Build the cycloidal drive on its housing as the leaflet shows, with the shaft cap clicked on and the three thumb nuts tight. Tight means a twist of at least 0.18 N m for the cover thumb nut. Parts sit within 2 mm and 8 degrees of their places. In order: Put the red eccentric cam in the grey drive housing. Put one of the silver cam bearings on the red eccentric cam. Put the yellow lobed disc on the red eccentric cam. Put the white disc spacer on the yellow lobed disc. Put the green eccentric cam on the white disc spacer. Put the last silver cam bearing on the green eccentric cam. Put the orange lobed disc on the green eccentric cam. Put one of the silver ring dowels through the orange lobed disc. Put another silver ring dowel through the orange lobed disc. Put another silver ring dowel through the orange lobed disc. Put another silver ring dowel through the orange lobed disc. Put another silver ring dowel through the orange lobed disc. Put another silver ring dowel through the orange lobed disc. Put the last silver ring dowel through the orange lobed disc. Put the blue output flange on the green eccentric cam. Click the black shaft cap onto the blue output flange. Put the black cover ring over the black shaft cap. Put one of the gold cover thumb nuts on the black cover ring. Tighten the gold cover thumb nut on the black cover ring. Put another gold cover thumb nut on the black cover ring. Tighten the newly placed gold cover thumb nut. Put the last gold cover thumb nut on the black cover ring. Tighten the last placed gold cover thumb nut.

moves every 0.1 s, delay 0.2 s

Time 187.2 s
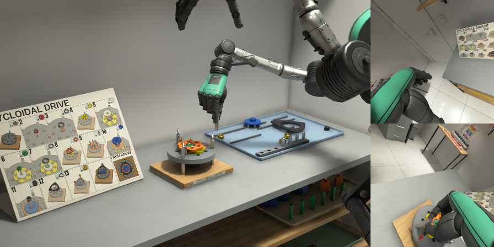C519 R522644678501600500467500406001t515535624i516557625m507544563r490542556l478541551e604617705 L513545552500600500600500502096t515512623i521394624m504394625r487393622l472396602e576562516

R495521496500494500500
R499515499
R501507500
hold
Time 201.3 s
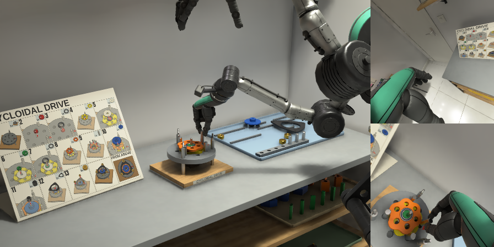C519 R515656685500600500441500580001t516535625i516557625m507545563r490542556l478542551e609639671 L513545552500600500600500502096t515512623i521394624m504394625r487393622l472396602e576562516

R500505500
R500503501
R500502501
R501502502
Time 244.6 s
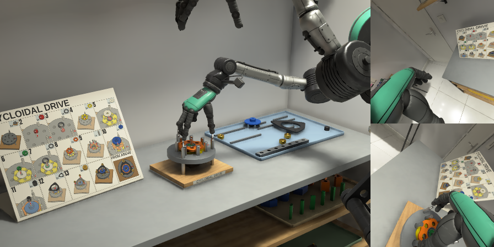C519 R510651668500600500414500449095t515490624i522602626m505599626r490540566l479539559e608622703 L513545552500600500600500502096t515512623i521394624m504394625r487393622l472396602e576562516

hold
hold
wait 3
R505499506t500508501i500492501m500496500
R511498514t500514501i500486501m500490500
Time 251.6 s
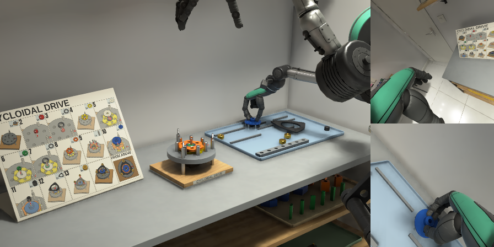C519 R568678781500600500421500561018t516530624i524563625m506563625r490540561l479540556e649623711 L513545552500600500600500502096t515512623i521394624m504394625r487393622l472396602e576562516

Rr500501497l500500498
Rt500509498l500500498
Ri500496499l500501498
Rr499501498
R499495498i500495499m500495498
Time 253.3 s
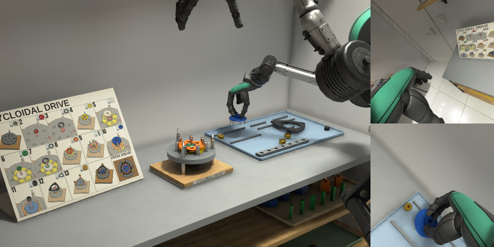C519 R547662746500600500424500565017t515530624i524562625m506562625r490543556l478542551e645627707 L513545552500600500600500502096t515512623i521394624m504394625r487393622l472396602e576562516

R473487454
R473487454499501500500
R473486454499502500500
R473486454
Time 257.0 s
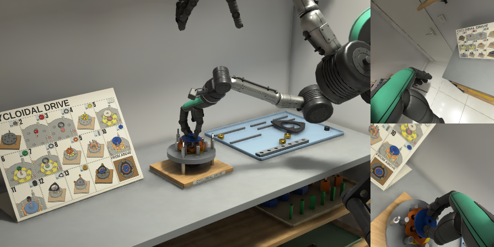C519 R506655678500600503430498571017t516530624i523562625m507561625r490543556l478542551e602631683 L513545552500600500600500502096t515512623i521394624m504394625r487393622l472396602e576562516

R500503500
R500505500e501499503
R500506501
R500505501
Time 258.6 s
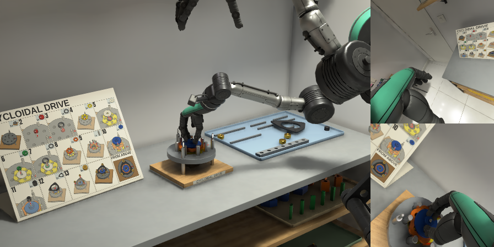C519 R506659678500600503430498572017t516530624i523562625m507562625r490543556l478542551e603632684 L513545552500600500600500502096t515512623i521394624m504394625r487393622l472396602e576562516

hold
Rt500506498i500497499m500498499
Rt500501500i500499500m500499500
R500499501t500499500i500501500m500501500
Rt500498500i500502500m500502500
Rt500498500i500503500m500503500
R500500500t500498500i500503500m500503500
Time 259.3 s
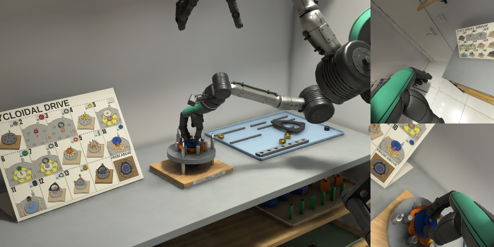C519 R506659678500600503430498572020t516528624i524564625m507563626r490543556l478542551e603632684 L513545552500600500600500502096t515512623i521394624m504394625r487393622l472396602e576562516

Rt500497500m500503500
Rt500498500
Rt500499500i500501500m500502500r500499501l500500501
hold
hold
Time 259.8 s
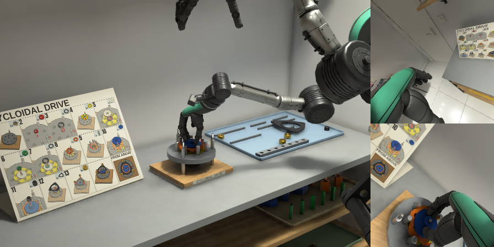C519 R506659678500600503430498572027t516525624i524567625m507567626r490542557l478542551e603632684 L513545552500600500600500502096t515512623i521394624m504394625r487393622l472396602e576562516

hold
R501491500t500499500i500501500m500502500r500499502l501498502
R504483502i500502500r500497503l500499503
R512480511t499499500r500499506l501498505
R522483521r500499504
R531488530500501500500r500500503l500500503
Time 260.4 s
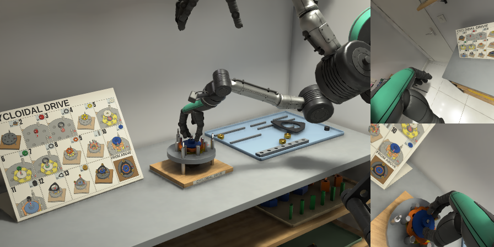C519 R507655679500600503430498571029t516525624i524568625m507569626r490540559l478541554e604631686 L513545552500600500600500502096t515512623i521394624m504394625r487393622l472396602e576562516

R538493536r500500502l500500502
R541497538500501499500r500500502
R541499539500501499500r500500502
R540500539500502499500r500500502l500500501
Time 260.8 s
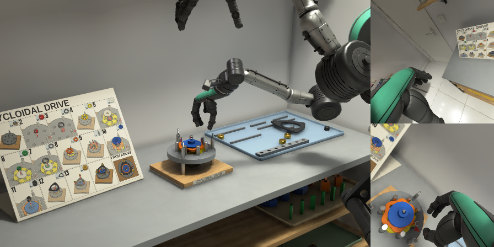C519 R521650692499600503431498572030t515524624i524569625m507569626r490540563l478540558e618632696 L513545552500600500600500502096t515512623i521394624m504394625r487393622l472396602e576562516

R540501539r500500502
R541501540500501500500
R541501540500502500500l501499501
R541501539e544494505
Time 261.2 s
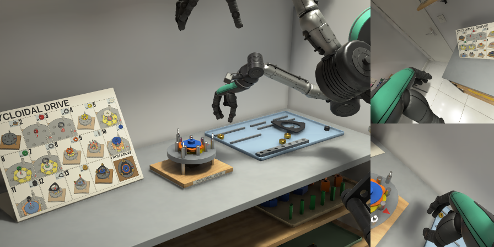C519 R538650709500600502432498574030t515524624i524569625m507569626r490540566l478540559e637631703 L513545552500600500600500502096t515512623i521394624m504394625r487393622l472396602e576562516

R542502538500501499500e543494500
R543504536500501499500e542496494
R544506535500502500500e541497488
R545508533500502500500
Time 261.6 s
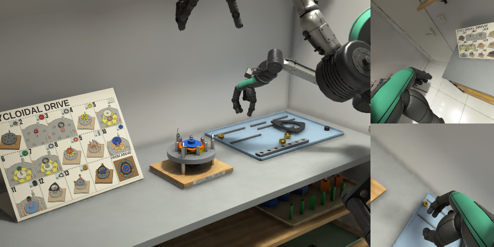C519 R556651725500600502434499575030t515524624i524569625m507569626r490540566l479539560e656629702 L513545552500600500600500502096t515512623i521394624m504394625r487393622l472396602e576562516

R546510531
R547512529500502499500
R548514527
R549515526500502500500
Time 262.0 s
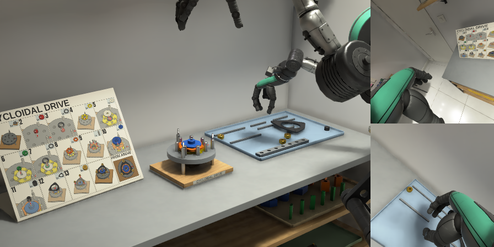C519 R576655739500600501435499576030t515524624i524569625m507569626r490540566l479539560e672628695 L513545552500600500600500502096t515512623i521394624m504394625r487393622l472396602e576562516

R549516525e530489480
R549516524500502500500
R549516524
R549516525
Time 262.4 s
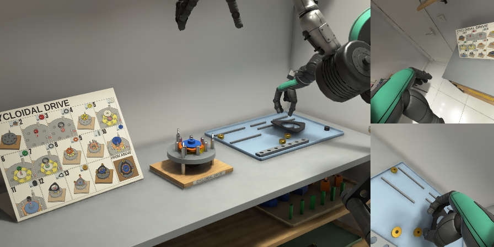C519 R597661750500600501437499578030t515524624i524569625m507569626r490540566l479539560e685624686 L513545552500600500600500502096t515512623i521394624m504394625r487393622l472396602e576562516

R548516525500502499500
R548516524
R547516524499502500500
R542516521
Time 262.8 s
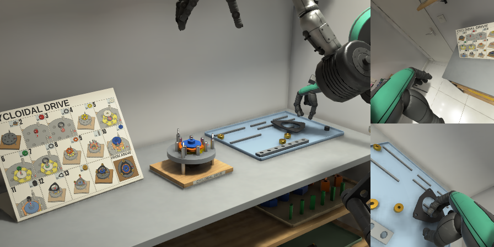C519 R618668760500600501439500579030t515524624i524569625m507569626r490540566l479539560e692619680 L513545552500600500600500502096t515512623i521394624m504394625r487393622l472396602e576562516

R534515518500501500500
R524514513
R515512508
R508507503
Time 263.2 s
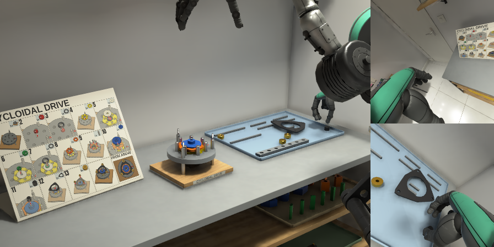C519 R635675769500600500441500580030t515524624i524569625m507569626r490540566l479539560e694617680 L513545552500600500600500502096t515512623i521394624m504394625r487393622l472396602e576562516

hold
hold
hold
hold
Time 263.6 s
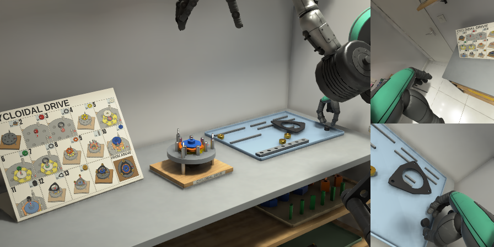C519 R638677770500600500441500580030t515524624i524569625m507569626r490540566l479539560e695617680 L513545552500600500600500502096t515512623i521394624m504394625r487393622l472396602e576562516

R500504501500504500500
R500507502500507500500
R500508501500506500500
R500508500
R500508500
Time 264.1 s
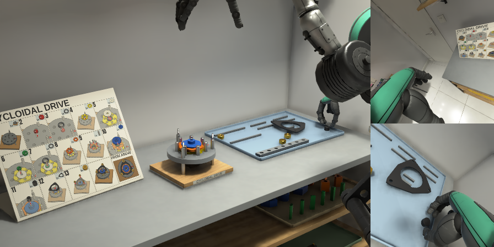C519 R638679770500600500446500584030t515524624i524569625m507569626r490540566l479539560e693619679 L513545552500600500600500502096t515512623i521394624m504394625r487393622l472396602e576562516

R500507501
R500505500
R500502500
hold
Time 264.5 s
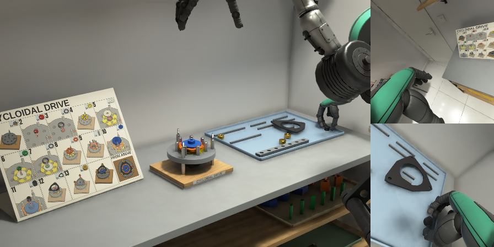C519 R638683770500600500447500585030t515524624i524569625m507569626r490540566l479539560e692620679 L513545552500600500600500502096t515512623i521394624m504394625r487393622l472396602e576562516

hold
Rt500505500i500495500m499494500
hold
Rm500494500
Rt500504500i500495500m500494499
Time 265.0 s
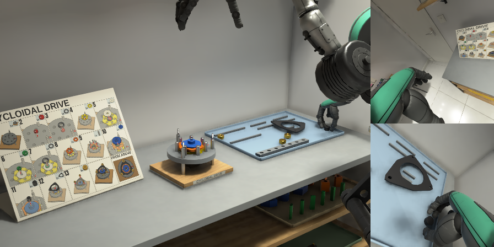C519 R638683770500600500447500585023t515527624i524566625m506565626r490540566l479539560e692620679 L513545552500600500600500502096t515512623i521394624m504394625r487393622l472396602e576562516

Rt500504500i500495500m500494500
Ri500495500m500495500
Rt500499500i500495500m500495500
Rt500503499i500499499m500498499
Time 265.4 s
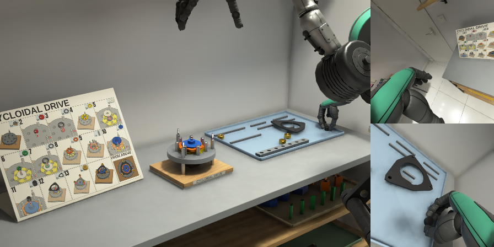C519 R638683770500600500447500584015t515530625i524561626m506559626r490540566l479539560e692620679 L513545552500600500600500502096t515512623i521394624m504394625r487393622l472396602e576562516

Rt501509498i499497499m500497498r500501498l500500498
Rt502516495i499496498m500496497r500500497l500500497
Rt501516495i499495498m500494497l501500497
Ri499493498m499493497r500500497l501500497
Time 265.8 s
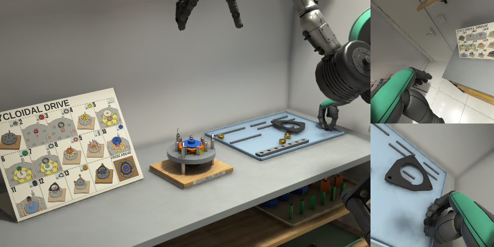C519 R638683770500600500447500584013t515532624i524560625m506558625r490540565l479539558e692620679 L513545552500600500600500502096t515512623i521394624m504394625r487393622l472396602e576562516

Rr500500497
Rt501513497m499492497l500500498
Rr500500497l500500498
R499496499
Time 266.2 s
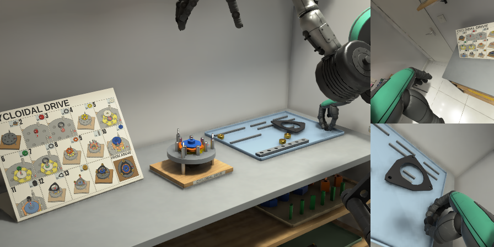C519 R638683770500600500447500585012t515533624i524560625m506558625r491540561l479539555e692620679 L513545552500600500600500502096t515512623i521394624m504394625r487393622l472396602e576562516

R496489497t502514496m500493497r500500497l500501498
R488485494
R477484489500499500500
R466486483500498500500r499501499l500501499
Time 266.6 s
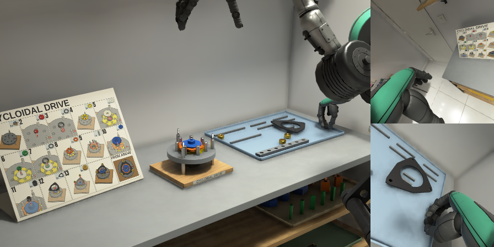C519 R635679769500600500447500585012t515532624i524560625m506558625r491540558l479540553e693620679 L513545553500600500600500502096t515512623i521394624m504394625r487393622l472396602e576562516

R458487478500497500500
R453489476500496500500
R451490475500496500500r500501499l500501499
R451490475500496500500
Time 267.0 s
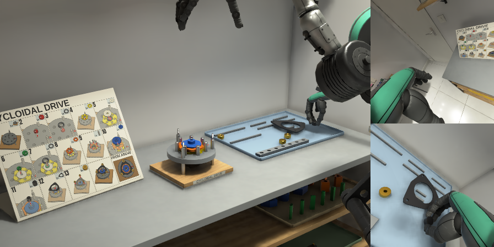C519 R618674761500600500443500582012t515532624i524560625m506558625r490541557l478541552e689623679 L513545552500600500600500502096t515512623i521394624m504394625r487393622l472396602e576562516

R451490476499497500500
R451490476499497500500r500501499
R451490475500496500500
R451490474500496501500
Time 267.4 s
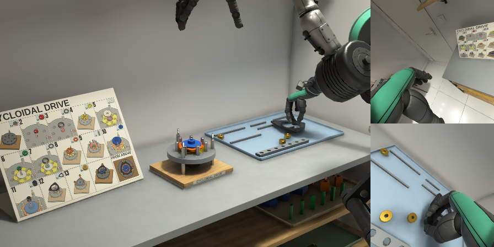C519 R597670750500600500439500579012t515532624i524560625m506558625r490542556l478542551e681628683 L513545552500600500600500502096t515512623i521394624m504394625r487393622l472396602e576562516

R451491474500496501500e473508516
R452490473500496500500
R454490472500496500500
R455490470499497500500
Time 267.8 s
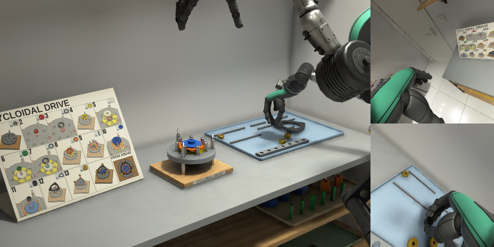C519 R576666739500600500435500576012t515532624i524560625m506558625r490542556l478542551e670632690 L513545552500600500600500502096t515512623i521394624m504394625r487393622l472396602e576562516

R455491468499497500500
R456491467500496500500
R458490465500496501500
R460490463500497501500
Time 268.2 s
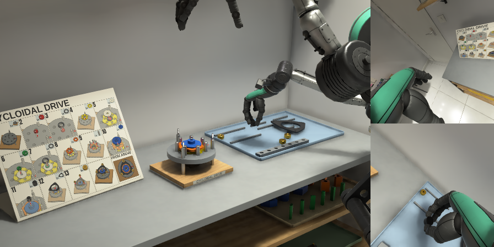C519 R557662726501600500431501572012t515532624i524560625m506558625r490542556l478542551e654635694 L513545552500600500600500502096t515512623i521394624m504394625r487393622l472396602e576562516

R461490462500497500500
R461490462500496500500
R461490462500496501500
R461491461499496501500
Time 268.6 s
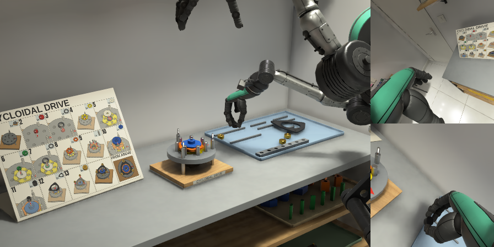C519 R539658710500600500427500569012t515532624i524560625m506558625r490542556l478542551e638637694 L513545552500600500600500502096t515512623i521394624m504394625r487393622l472396602e576562516

R461491461499496500500
R461491462500496500500
R461491462500497501500
R464493465499497501500
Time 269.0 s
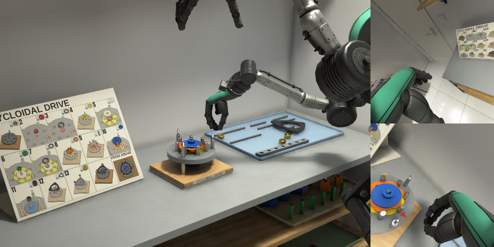C519 R522654693500600500423500564012t515532624i524560625m506558625r490542556l478542551e620637689 L513545552500600500600500502096t515512623i521394624m504394625r487393622l472396602e576562516

R468494469500497500500
R475498476500498500500t500514495r500501500
R483503483
R491505490
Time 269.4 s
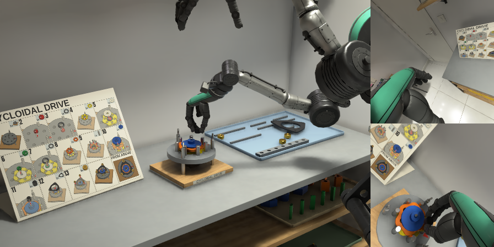C519 R508652680501600500421501561012t515532624i524560625m506558625r490542556l478542551e606634682 L513545552500600500600500502096t515512623i521394624m504394625r487393622l472396602e576562516

R497502496500499501500
hold
hold
hold
